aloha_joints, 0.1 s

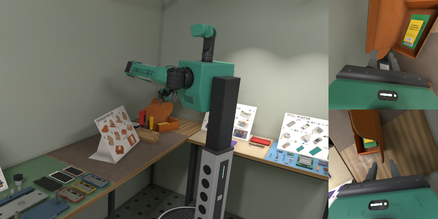R joints 88 49 -105 76 113 -66 -72, 672 -334 230, -2 35 -94, 100 1 -2, 36. L joints 91 6 -113 104 42 -76 23, 582 -85 257, 67 -6 -74, -74 -3 -67, 31. Torso joints 842. Base. Camera -1084 1370 801, 71 -65 -26, -66 -75 7
[1.594, 0.104, -1.967, 1.814, 0.727, -1.324, 0.409, 0.28, 1.528, 0.861, -1.837, 1.320, 1.979, -1.153, -1.253, 0.33, 0.842, 0.000, 0.000, 0.000]

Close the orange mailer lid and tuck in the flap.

[1.582, 0.301, -1.928, 1.818, 0.967, -1.081, 0.185, 0.28, 1.528, 0.863, -1.836, 1.319, 1.981, -1.154, -1.255, 0.33, 0.842, 0.000, 0.000, 0.000]
